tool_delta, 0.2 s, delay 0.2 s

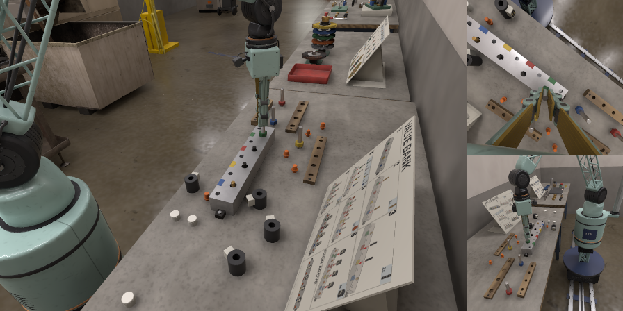R 64 463 840, 0 100 0, -11 0 99, 14. Base. Camera 582, -4 59 81, 100 7 0

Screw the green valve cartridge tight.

R500500500500500576486 B500500500
